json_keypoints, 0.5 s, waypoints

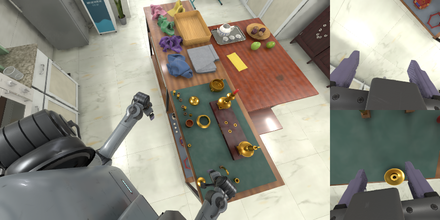R 333 -240 98, 7 0 -100, -43 -90 -3, 74. L 318 338 164, 0 0 -100, 0 -100 0, 94. Base. Camera 199 40 977, 25 26 -93, 72 -70 0
{"right": {"points": [324.6, -239.9, 217.6, 353.3, -197.3, 99.3, 312.7, -282.3, 96.4]}, "left": {"points": [317.6, 337.6, 284.5, 317.5, 280.6, 164.5, 317.5, 394.6, 164.5]}, "base": [0.0, 0.0, 0.000]}

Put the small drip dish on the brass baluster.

{"right": {"points": [274.2, -227.9, 188.0, 297.6, -187.3, 67.9, 250.5, -269.0, 68.1]}, "left": {"points": [317.8, 337.5, 284.6, 317.8, 280.5, 164.6, 317.8, 394.5, 164.6]}, "base": [0.1, -0.1, 0.000]}
